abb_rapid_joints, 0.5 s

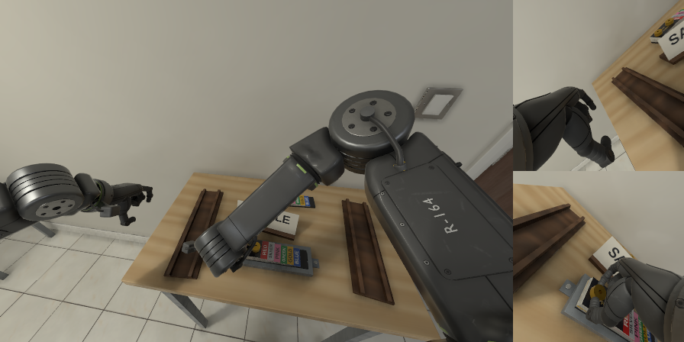R joints 112 -3 -119 120 -111 79 -39, 379 46 38, -2 0 -100, 97 -24 -2, 11, tips 14 22 91, 15 55 92, 6 38 53, -8 35 47, -18 35 43. L joints 119 87 -114 134 70 -63 42, 430 298 133, 1 0 -100, -99 17 -1, 33, tips 13 -8 91, 13 -70 93, 6 -37 62, -9 -34 56, -18 -32 49. Torso joints 676. Base. Camera 138 0 507, 77 -2 -64, -2 -100 0
T_ROB_R: MoveAbsJ [112.4,-3.1,-119.5,120.4,-111.2,79.5,-39.0], vmax, fine, tool0;
T_ROB_R: g_MoveTo 11.2;
T_ROB_R: Set_thumb [13.8,22.4,90.6];
T_ROB_R: Set_index [14.6,54.8,91.6];
T_ROB_R: Set_middle [5.7,37.5,53.1];
T_ROB_R: Set_ring [-8.1,35.1,47.4];
T_ROB_R: Set_little [-18.4,35.2,43.0];
T_ROB_L: MoveAbsJ [118.8,87.3,-114.2,133.9,70.0,-63.1,42.0], vmax, fine, tool0;
T_ROB_L: g_MoveTo 32.9;
T_ROB_L: Set_thumb [13.0,-8.2,91.3];
T_ROB_L: Set_index [13.2,-70.4,92.7];
T_ROB_L: Set_middle [5.6,-36.9,61.8];
T_ROB_L: Set_ring [-8.5,-33.6,55.6];
T_ROB_L: Set_little [-17.7,-32.3,49.5];
Set_torso [676.2];
Set_base [0.0,0.0,0.0];

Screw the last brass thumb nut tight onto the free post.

T_ROB_R: MoveAbsJ [118.8,-18.1,-125.2,99.5,-71.2,81.9,-12.2], vmax, fine, tool0;
T_ROB_R: g_MoveTo 0.0;
T_ROB_R: Set_thumb [15.3,28.6,88.2];
T_ROB_R: Set_index [15.8,47.9,89.4];
T_ROB_R: Set_middle [5.7,37.1,53.6];
T_ROB_R: Set_ring [-8.2,34.9,47.5];
T_ROB_R: Set_little [-18.2,35.4,43.1];
T_ROB_L: MoveAbsJ [118.9,87.1,-114.1,133.9,70.0,-63.2,42.2], vmax, fine, tool0;
T_ROB_L: g_MoveTo 33.1;
T_ROB_L: Set_thumb [13.0,-8.0,91.2];
T_ROB_L: Set_index [13.3,-70.4,92.8];
T_ROB_L: Set_middle [5.6,-36.9,61.9];
T_ROB_L: Set_ring [-8.6,-33.5,55.6];
T_ROB_L: Set_little [-17.1,-32.3,48.6];
Set_base [-0.1,0.1,0.0];
